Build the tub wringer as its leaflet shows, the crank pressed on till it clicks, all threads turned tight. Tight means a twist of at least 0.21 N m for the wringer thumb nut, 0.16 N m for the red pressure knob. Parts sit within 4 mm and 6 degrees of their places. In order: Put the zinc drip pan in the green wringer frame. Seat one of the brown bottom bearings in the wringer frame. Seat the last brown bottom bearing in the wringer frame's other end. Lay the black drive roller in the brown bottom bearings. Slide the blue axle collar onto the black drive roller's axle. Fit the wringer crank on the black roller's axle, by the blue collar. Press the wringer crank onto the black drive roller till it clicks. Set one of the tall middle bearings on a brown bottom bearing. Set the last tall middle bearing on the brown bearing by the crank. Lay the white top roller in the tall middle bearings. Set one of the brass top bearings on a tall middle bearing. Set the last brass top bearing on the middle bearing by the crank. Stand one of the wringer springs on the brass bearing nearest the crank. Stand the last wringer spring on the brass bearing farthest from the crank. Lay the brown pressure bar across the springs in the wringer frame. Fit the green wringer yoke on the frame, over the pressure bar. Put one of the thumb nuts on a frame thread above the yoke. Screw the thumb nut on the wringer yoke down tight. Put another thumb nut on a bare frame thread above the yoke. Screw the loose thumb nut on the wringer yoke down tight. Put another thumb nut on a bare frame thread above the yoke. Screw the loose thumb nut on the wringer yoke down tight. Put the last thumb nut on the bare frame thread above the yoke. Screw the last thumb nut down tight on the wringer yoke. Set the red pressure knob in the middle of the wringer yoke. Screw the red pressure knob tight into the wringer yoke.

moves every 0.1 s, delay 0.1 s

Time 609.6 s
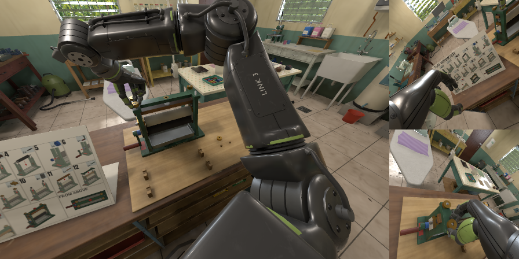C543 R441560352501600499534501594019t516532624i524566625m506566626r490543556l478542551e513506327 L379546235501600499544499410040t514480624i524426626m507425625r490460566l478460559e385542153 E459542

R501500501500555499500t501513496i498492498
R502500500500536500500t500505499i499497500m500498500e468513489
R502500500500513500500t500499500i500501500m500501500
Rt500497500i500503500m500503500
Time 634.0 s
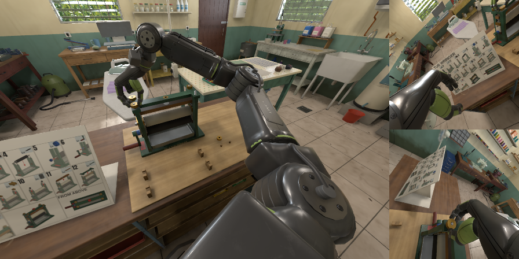C543 R442561353502600499401502513018t514532623i524566625m506563624r490541558l478541552e535539344 L379546235501600499544499410040t514480624i524426626m507425625r490460566l478460559e385542152 E459542

R499499497501553500500t504518494
R498500497501556500500i498490497r500501499
R498500497501559500500e463477490
R497500498501560500500e455476486
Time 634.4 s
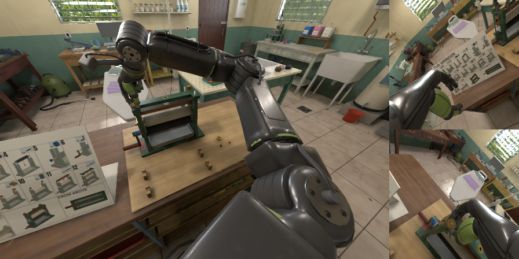C543 R442562352502600499440502580018t513531624i524566625m506563624r490542556l478542551e530531342 L379546235501600499544499410040t514480624i524426626m507425625r490460566l478460559e384542153 E459542

R497501499501560499500t505517494i499492497m500494498r500501500e452467477
R497501499501560499500e451458467
R498501500501561499500t507519494i499492498e449460459
R498500502501561500500t507520493i498491498m500493498e448478461
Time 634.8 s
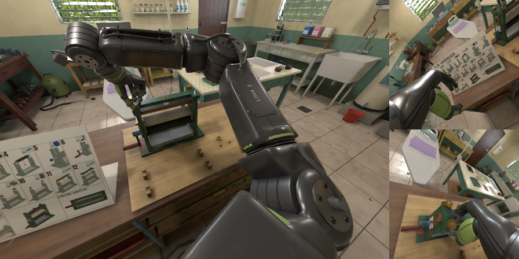C543 R441562352502600498524501597018t512531623i524566624m506563624r490542556l478542551e511518333 L379546235501600499544499410040t514480624i524426626m507425625r490460566l478460559e384542153 E459542

R498500502502556500500t505515495i499493498m500494498e452497469
R499500503502533500500t501504499i500498499m500498499
R500500503501512501500t499498500i500501500m500501500
Rt500496500i500503500m500502500
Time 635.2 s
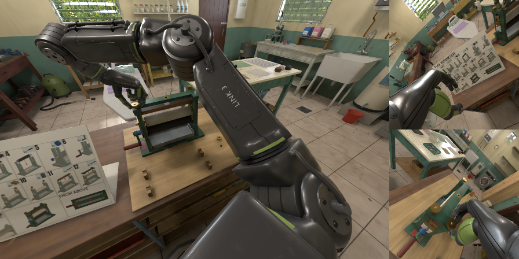C542 R441562352502600499582499557019t512532623i524567625m505565625r490543556l478542551e494513322 L379546236501600499544499410040t514480624i524426626m507425625r490460566l478460559e385542153 E459542

Rm500502500
Ri500501500
R501499500500494500500i500497500
R502499499500473500500e520488505
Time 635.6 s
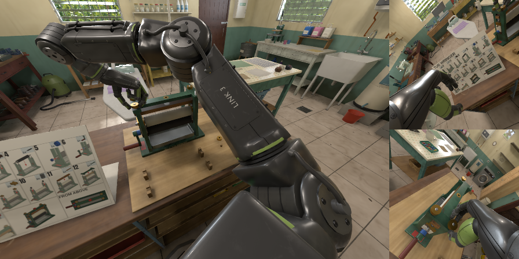C543 R441562352501600499583500555026t512528623i524570625m505567625r490543556l478542551e494513321 L379546235501600499544499410040t514480624i524426626m507425625r490460566l478460559e385542153 E459542

R503498499500452500500
R504498500500442501500m500499499
R503498500500440501500e553494519
R502499500500441501500
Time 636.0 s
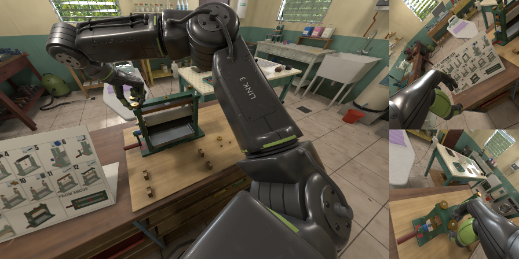C543 R441562352501600499538500593024t512528623i524567625m505568624r490543556l478542551e508508326 L380546235501600499544499410040t514480624i524426626m507425625r490460566l478460559e385542153 E459542

R502499500500441501500e552512519
R502499500499442501500
R502498500499443501500
R502499501500447501500e530526515
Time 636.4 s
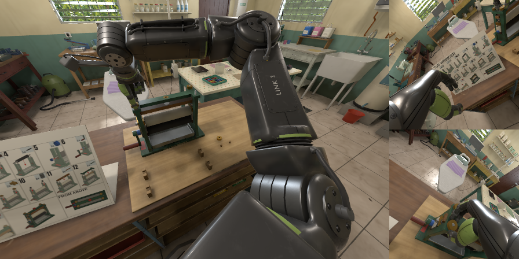C543 R441561352502600499453502588024t513527623i524566625m505567624r490543556l478542551e530512334 L379546235501600499544499410040t514480624i524426626m507425625r490460566l478460559e385542153 E459542

R502499502500451501500
R501499501499452501500e508532513
R501500501499452500500e494544516
R501500502500451500500e479549515
